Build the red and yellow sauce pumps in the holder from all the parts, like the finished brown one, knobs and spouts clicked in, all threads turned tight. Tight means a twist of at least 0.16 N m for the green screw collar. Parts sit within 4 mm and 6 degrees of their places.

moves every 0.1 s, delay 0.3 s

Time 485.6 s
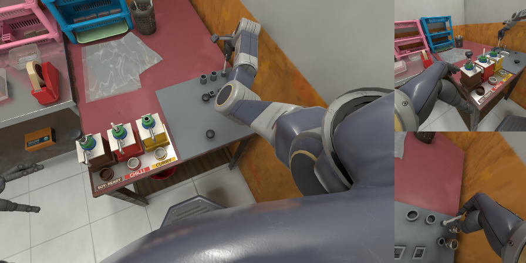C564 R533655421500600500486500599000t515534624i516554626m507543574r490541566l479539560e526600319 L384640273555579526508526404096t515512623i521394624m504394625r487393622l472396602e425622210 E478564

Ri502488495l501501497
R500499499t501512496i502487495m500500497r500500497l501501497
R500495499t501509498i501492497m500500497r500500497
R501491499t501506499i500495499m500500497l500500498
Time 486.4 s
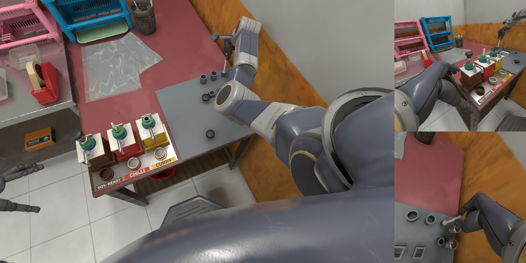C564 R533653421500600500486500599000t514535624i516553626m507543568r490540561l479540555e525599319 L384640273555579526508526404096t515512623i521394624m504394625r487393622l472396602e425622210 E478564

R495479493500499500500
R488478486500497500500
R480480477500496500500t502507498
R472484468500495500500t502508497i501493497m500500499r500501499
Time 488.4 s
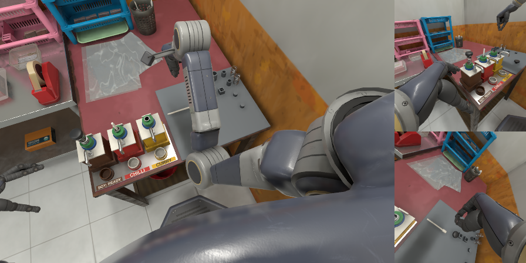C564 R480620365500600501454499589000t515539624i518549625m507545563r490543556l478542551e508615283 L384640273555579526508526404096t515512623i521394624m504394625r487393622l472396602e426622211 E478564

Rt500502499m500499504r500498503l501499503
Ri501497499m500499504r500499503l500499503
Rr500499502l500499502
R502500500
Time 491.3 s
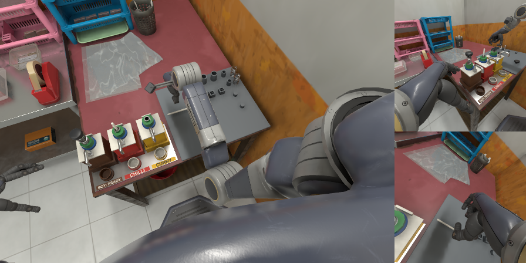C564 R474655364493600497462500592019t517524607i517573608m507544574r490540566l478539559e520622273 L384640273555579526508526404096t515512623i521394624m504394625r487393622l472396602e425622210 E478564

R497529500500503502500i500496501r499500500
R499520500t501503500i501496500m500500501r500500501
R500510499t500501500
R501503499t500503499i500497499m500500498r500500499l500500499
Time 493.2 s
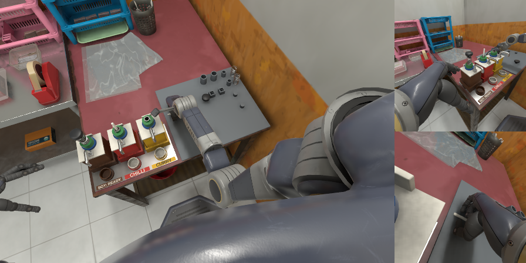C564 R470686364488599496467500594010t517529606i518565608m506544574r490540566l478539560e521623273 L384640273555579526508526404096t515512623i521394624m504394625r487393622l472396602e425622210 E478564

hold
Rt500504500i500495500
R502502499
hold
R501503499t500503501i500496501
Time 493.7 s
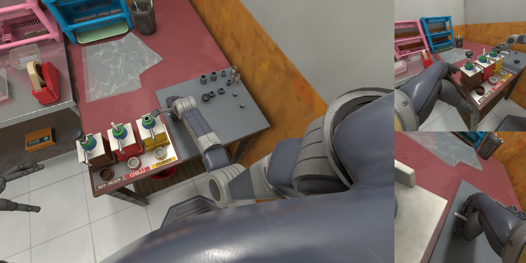C564 R470687364488599496467499594010t517529606i518565608m506544574r490540566l478539560e521622273 L384640274555579526508526404096t515512623i521394624m504394625r487393622l472396602e425622211 E478564

Ri500496501
Ri500496501
Rt500502500i500495500
Rt500503500i500495500
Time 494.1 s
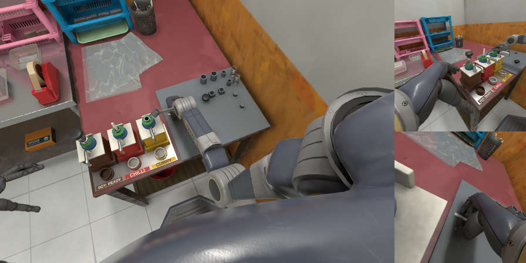C564 R470687364488599497467499594003t517533606i518560608m506543574r490540566l478539560e521622273 L384640274555579526508526404096t515512623i521394624m504394625r487393622l472396602e425622211 E478564

Ri500495500
Rt500499500i500499500
Rt501501499i501498499m500500498r500500498l501500498
R502503498t501502498i501498498m500500497r500500497l501500497
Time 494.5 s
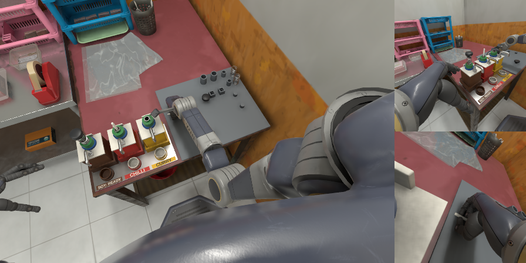C564 R470687364488599497467499594000t517536606i519555608m506543574r490540566l478539560e521622273 L384640274555579526508526404096t515512623i521394624m504394625r487393622l472396602e425622211 E478564

R502500498t501503499i501497499m500500497
R502496498i500497499m500500497r500500497l501500497
R502492499m500500497r500500497
R501490499
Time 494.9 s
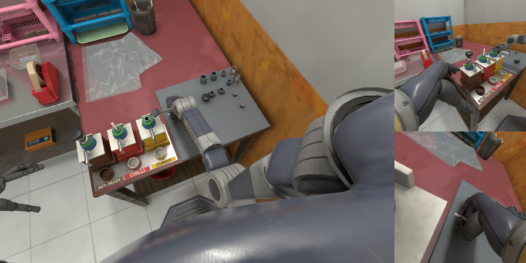C564 R470687364488599496467499594000t518536605i520554607m506543571r490540564l479539558e521622273 L384640273555579526508526404096t515512623i521394624m504394625r487393622l472396602e425622210 E478564

R501490499501500498500t500504499i500497499m500500497r500500497l500500498
R501489500502500496500
R501487499501500495500m500500497r500501497l500501498
R501483499502500495500t500502499m500501498
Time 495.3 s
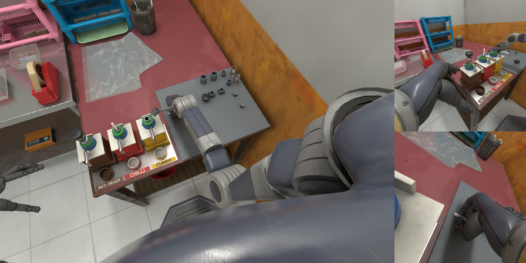C564 R470684364488599496467499594000t518536606i519554607m506544568r490540561l479539555e521623272 L384640273555579526508526404096t515512623i521394624m504394625r487393622l472396602e425622210 E478564

R500479499502500495500i500498499m500501500r500502500l500501500
R501476499501500495500
R501473500m500500502
R501472500l500500501
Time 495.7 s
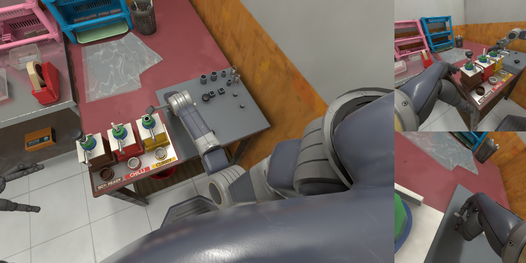C564 R471677364496600500467499594000t517536606i519554608m506544565r490541559l479540553e521623271 L384640273555579526508526404096t515512623i521394624m504394625r487393622l472396602e426622210 E478564

R500472499500499500500
R500473499e492498500
R499477496499501503500e494498498
R497480491497502507500
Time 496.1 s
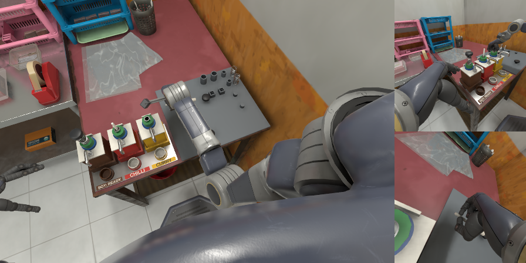C564 R471665364499600500467500594000t517536606i519554608m506544567r490542559l479540554e519622271 L384640273555579526508526404096t515512623i521394624m504394625r487393622l472396602e426622210 E478564

R495477488496502511500
R494472485496503513500
R493468483496504515500
R491466481495504516500m500500501r500499501
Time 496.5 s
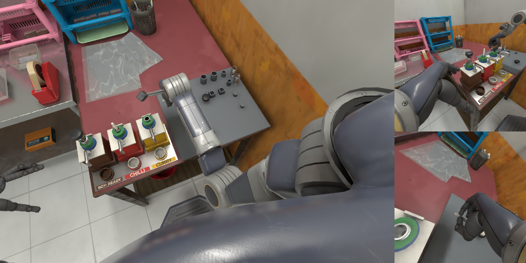C564 R469655361492600498468500595000t517536606i519554608m506544567r490542560l478540554e518622271 L384640273555579526508526404096t515512623i521394624m504394625r487393622l472396602e426622210 E478564

R491466481495504516500
R491466481495504517500i501497498
R491466481495504517500i501496498r499500499
R491466481496504517500t501503499m500500499r499501499l500500499e503501492
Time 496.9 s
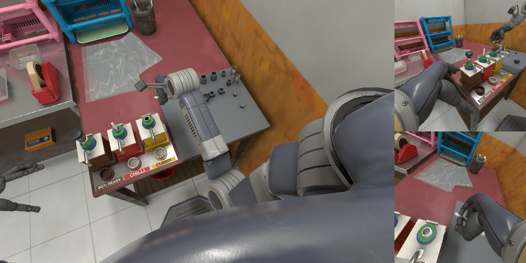C564 R464641353469595493474499597000t517536606i519554608m506544567r490541560l478540555e520623268 L384640273555579526508526404096t515512623i521394624m504394625r487393622l472396602e425622210 E478564

R491466480497504517500m500500498r500501498l500501499
R491467480497503516500t500502499
R492473482497503515500i500497498m500499500r501500500l501500500
R493480485497503513500m500500501r500500501
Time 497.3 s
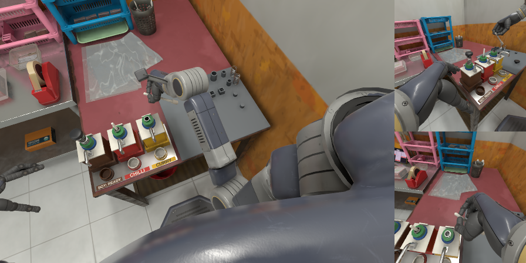C564 R458623344442581490482499598000t518536606i519554608m506544567r490542559l478540554e524624264 L384640273555579526508526404096t515512623i521394624m504394625r487393622l472396602e425622210 E478564

R494487489498502511500
R496493491499502508500m500500501l500500501
R499497494500501504500
R500499497500500502500
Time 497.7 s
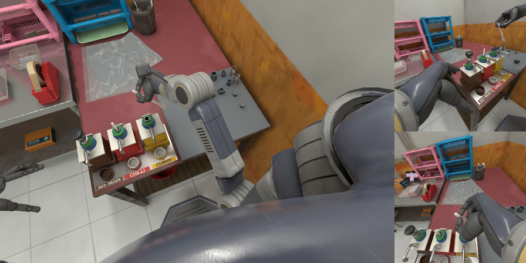C564 R454614338428569490486500599000t517536606i519554608m506544567r490542559l479540554e528625262 L384640273555579526508526404096t515512623i521394624m504394625r487393622l472396602e425622211 E478564

hold
hold
hold
R502501500499500505500
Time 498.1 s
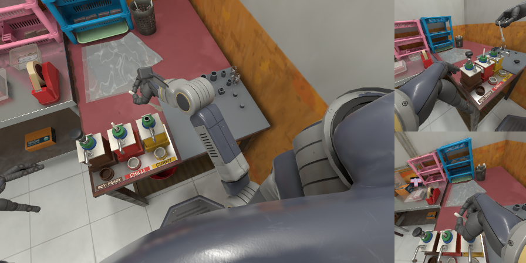C564 R453612336424564490487499599000t517536606i519554608m506543567r490542560l478541555e532626261 L384640273555579526508526404096t515512623i521394624m504394625r487393622l472396602e425622211 E478564

R502503500498500509500
R502504500499500510500
R502504500499500510500
R502504500498500511500
R502504501498500511500
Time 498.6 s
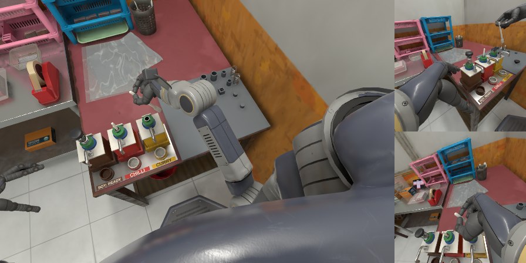C564 R452613336420559489487500599000t517536606i519554608m506543567r490542560l478541555e537626261 L384640273555579526508526404096t515512623i521394624m504394625r487393622l472396602e426622211 E478564

R502504501499500510500
R501504500499501510500
R501504499498500511500
R501504500498500511500
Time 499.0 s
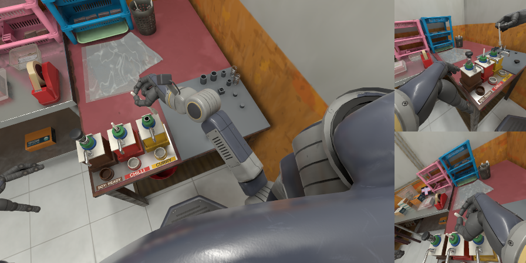C564 R452614336411545488487500599000t517536606i519554608m506543567r490542560l478541555e547627261 L384640273555579526508526404096t515512623i521394624m504394625r487393622l472396602e425622211 E478564

R502504500499500510500
R501504500499500510500
R501504500498500510500
R501503500498500508500e512498506
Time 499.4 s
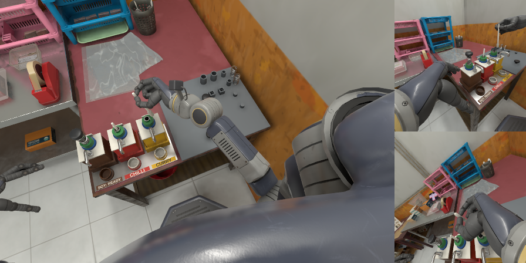C564 R452616336405530487487501599000t517536606i519554608m506543567r490542560l478541555e554626262 L384640273555579526508526404096t515512623i521394624m504394625r487393622l472396602e425622211 E478564

R502502500499501505500
R502501500500501503500
hold
hold
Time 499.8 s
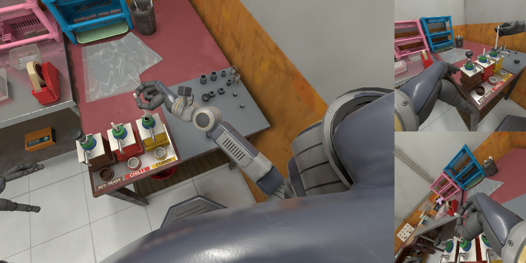C564 R452617337402516487487501599000t517536606i519554608m506543567r490542560l478541555e560625263 L384640273555579526508526404096t515512623i521394624m504394625r487393622l472396602e425622211 E478564

hold
hold
R497501497500499500500
R494501495500498500500
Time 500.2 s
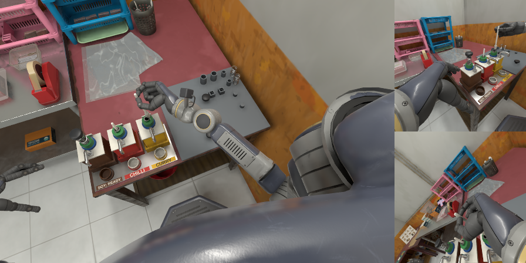C564 R452617337402514488488501599000t517536606i519554608m506543567r490542560l478541555e561625264 L384640273555579526508526404096t515512623i521394624m504394625r487393622l472396602e425622211 E478564

R496501496
R499502499
hold
R502500499
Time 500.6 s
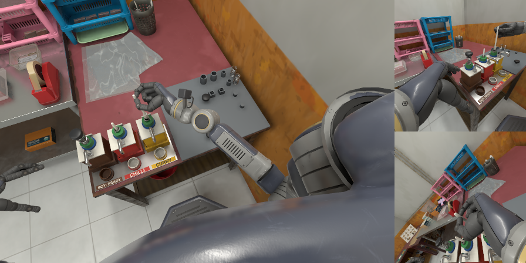C564 R450618336402514486486501599000t517536606i519554608m506543567r490542560l478541555e560625264 L384640273555579526508526404096t515512623i521394624m504394625r487393622l472396602e425622211 E478564

hold
hold
hold
R501500500
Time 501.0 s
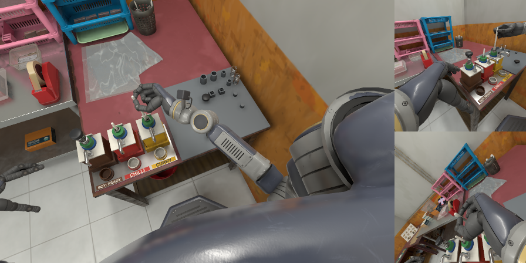C564 R450619336402514486486501599000t517536606i519554608m506543567r490542560l478541555e560625264 L384640273555579526508526404096t515512623i521394624m504394625r487393622l472396602e425622211 E478564

R501501500500501500500
R502502499
R502502499
R501503499
